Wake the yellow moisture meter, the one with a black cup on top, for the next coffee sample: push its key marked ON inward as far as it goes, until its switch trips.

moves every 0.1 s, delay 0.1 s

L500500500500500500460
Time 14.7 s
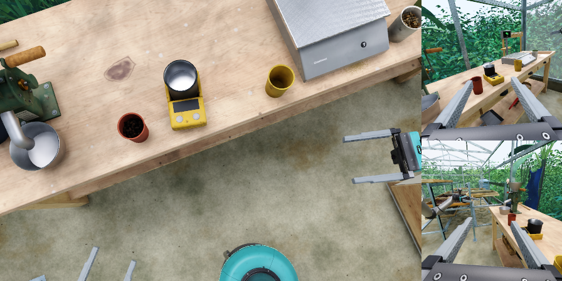C579 R573669276401507489490510599080e642695222 L445691225533507594594503467080e464718124

L502501505499500500460
L504502513498499500460
L508504522496498501460
L511506530494497501460
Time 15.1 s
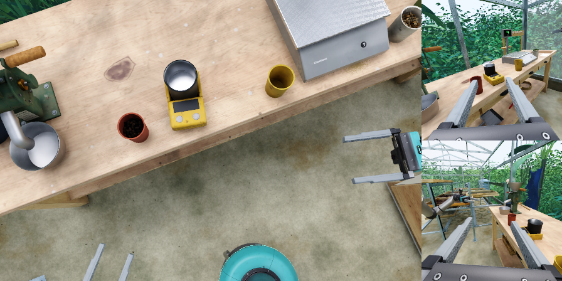C579 R573669276401507489490510599080e642695222 L446691229532510594595503468054e463717124

L514507537493497501460
L515508542492497501460
L516510544491496501500
L517511545491495501500e484489533
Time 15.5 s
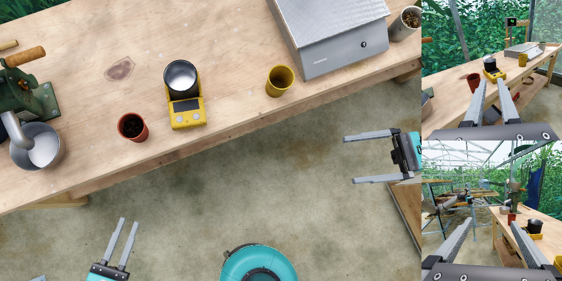C579 R573669276401507490490510599080e642695222 L452695246528521594596501471018e456712130

L517511544491496502500e491495540
L516512544491496501500
L516513544491496501500e504504549
L516515544491496501500e517512555
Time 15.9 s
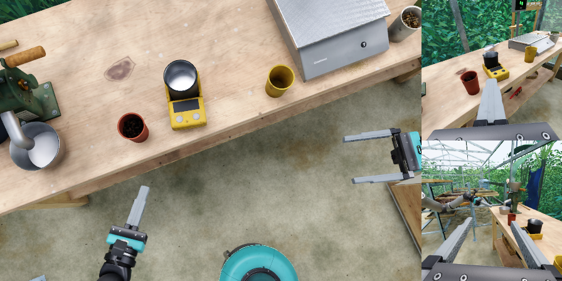C579 R573669276401507490490510599080e642695222 L460700265522534591597500477000e451709147

L516516543491496501500e530516559
L516517543491496501500e537514558
L516519542491496502500e540508554
L515521541491496502500e542502550
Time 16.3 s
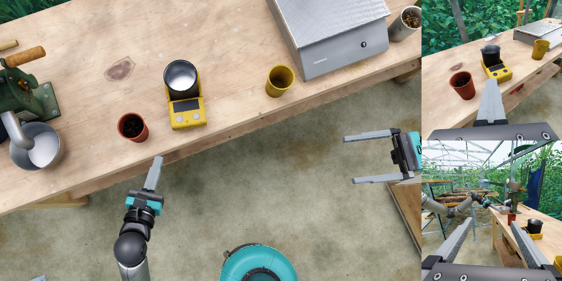C579 R573669276401507490490510599080e642695222 L467707284516546587598499482000e462714172

L513523540492496501500e542497546
L512526540492496501500e541492542
L511527536492496501500e537487536
L509527531492496501500e531484530
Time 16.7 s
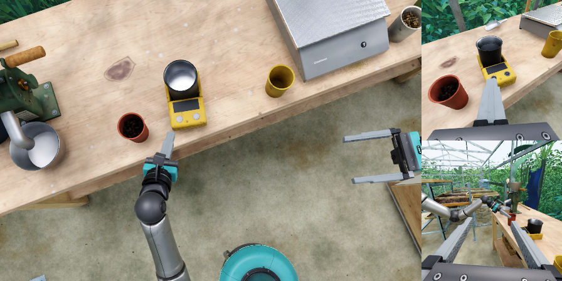C579 R573669276401507490490510599080e642695222 L473718302511558581599499488000e480713193

L506526526493497501500e521482523
L503524521495497501500
L501518515496497501500
L500513509497498501500
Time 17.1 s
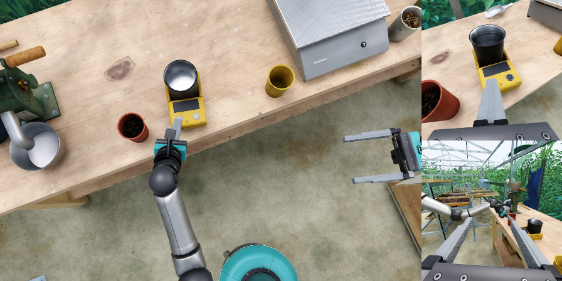C579 R573669276401507490490510599080e642695222 L476728313506565575600500492000e490705204

L500508505
hold
L499500501500500500500
hold
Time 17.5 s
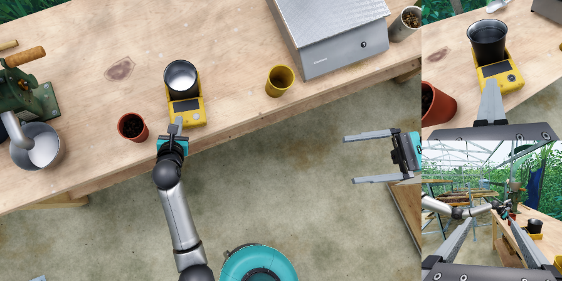C579 R573669276401507489490510599080e642695222 L476731314505567574600500493000e491702206

hold
hold
L500501500
L501502502
L501503503
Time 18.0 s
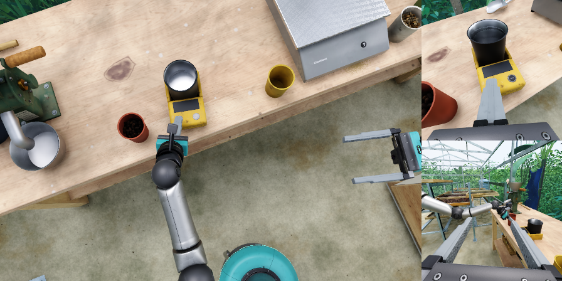C579 R573669276401507489490510599080e642695222 L476732315505567574600500493000e490702206

L500503503
L500504503
L501504503
L501503503
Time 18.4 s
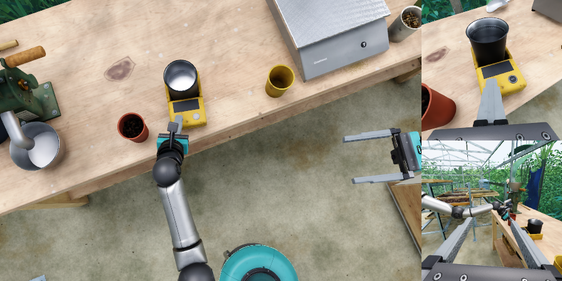C579 R573669276401507489490510599080e642695222 L476733316505567574600500493000e491701207

L500503503
L500505501
L500505500
L500506500
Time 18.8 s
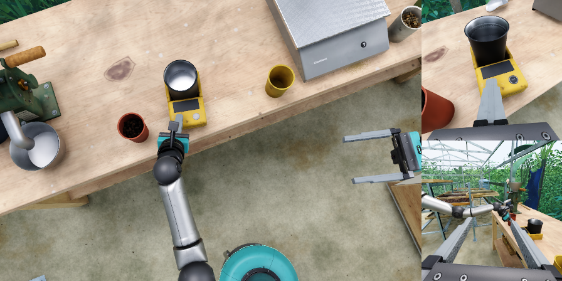C579 R573669276401507489490510599080e642695222 L476735317505567574600500493000e491699208

L500506499
L500506498
L500508498
L499510498
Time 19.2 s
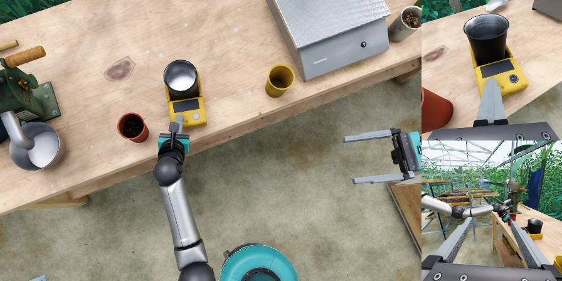C579 R574669276401507489490510599080e642695222 L476736317505566575600500493000e491700207

L500513497
L500501500499500500500
hold
hold
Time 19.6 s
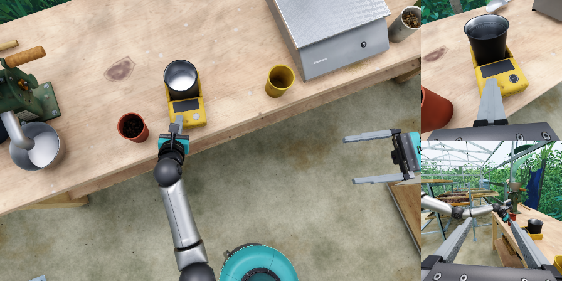C579 R573669276401507489490510599080e642695222 L476735317505566575600500493000e491701207

L500501499499500500500
hold
hold
L500492499499500500540
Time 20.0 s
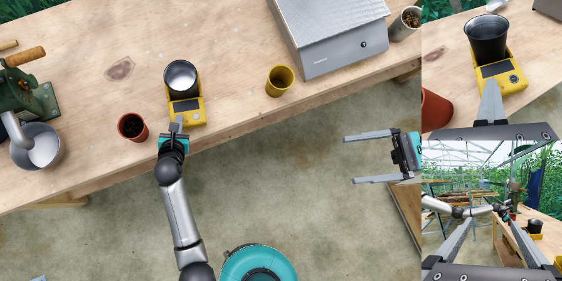C579 R573669276401507489490510599080e642695222 L476736317505566575600500493000e491700207

L500482497499500500540
L499472493500500500540
L499467487500500500540
L499465482500500500540
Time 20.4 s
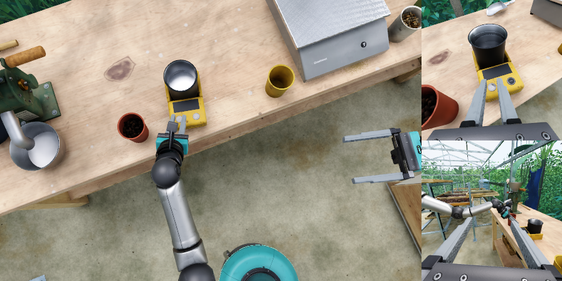C579 R573669276401507489490510599080e642695222 L476727314505567574600500493024e491701207

L499466478499500500540e503507496
L498470476499500500540e507507497
L499475477500500500533e510506499
L499481480e507504499
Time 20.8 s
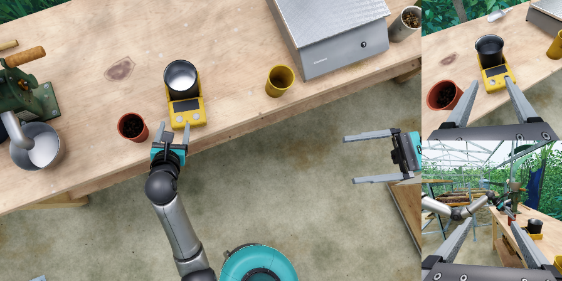C579 R573669276401507489490510599080e642695222 L475712305505567574600500493060e492704205

L499486484e502502499
L499490489
L499493493
L500497497
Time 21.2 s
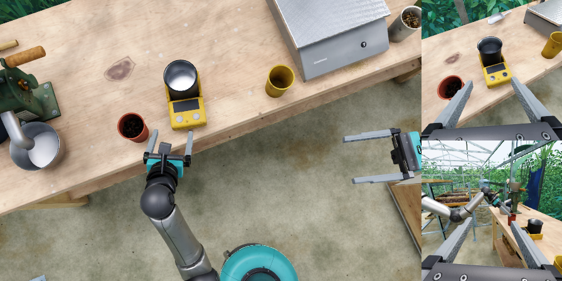C579 R573669276401507489490510599080e642695222 L475706298505567574600500493080e494706204

hold
hold
hold
hold
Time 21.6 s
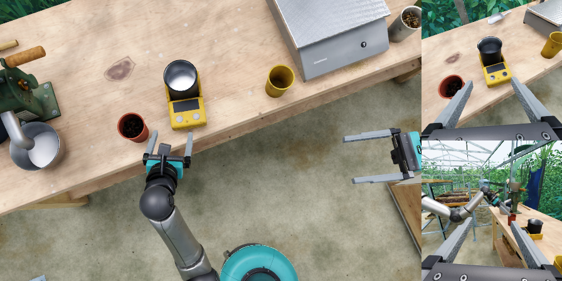C579 R573669276401507489490510599080e642695222 L475706298505567574600500493080e494706204

hold
hold
hold
hold
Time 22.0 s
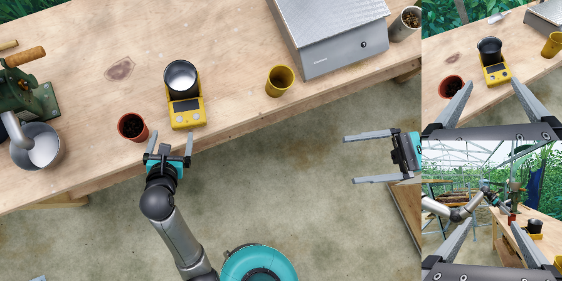C579 R573669276401507489490510599080e642695222 L475706298505567574600500493080e494706204

hold
hold
hold
hold
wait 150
done
